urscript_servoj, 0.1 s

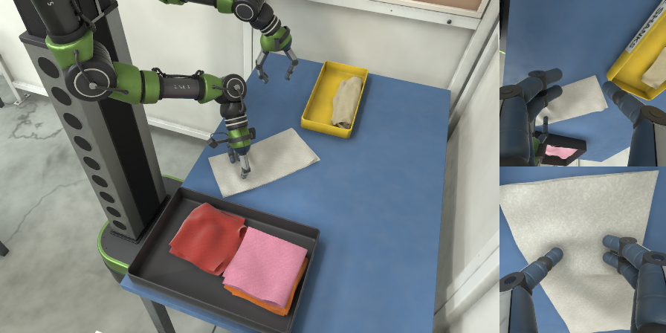R joints -46 -1 72 -42 -77 -75, 368 -27 18, 1 0 -100, -68 73 -1, 48, tips 0 -33 146, 12 32 146, -12 32 146. L joints 4 -27 116 -11 -46 -152, 374 244 152, 11 -10 -99, 90 42 6, 49, tips 0 33 146, 12 -33 147, -12 -33 147. Torso joints 822. Base. Camera 689 -718 892, -25 60 -75, 92 39 0
servoj([-0.8026, -0.0208, 1.2591, -0.7244, -1.3496, -1.3073]) # right
rq_move(157) # right
set_thumb([0.000, -0.033, 0.146]) # right
set_index([0.012, 0.032, 0.146]) # right
set_middle([-0.012, 0.032, 0.146]) # right
servoj([0.0765, -0.4712, 2.0249, -0.1975, -0.8076, -2.6527]) # left
rq_move(156) # left
set_thumb([0.000, 0.033, 0.146]) # left
set_index([0.012, -0.033, 0.147]) # left
set_middle([-0.012, -0.033, 0.147]) # left
set_torso([0.822])
set_base([0.000, 0.000, 0.0000])

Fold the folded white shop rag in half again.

servoj([-0.8247, -0.0014, 1.2336, -0.6978, -1.4291, -1.2053]) # right
rq_move(154) # right
set_index([0.012, 0.034, 0.148]) # right
set_middle([-0.012, 0.033, 0.147]) # right
rq_move(157) # left
set_base([0.000, 0.000, 0.0002])
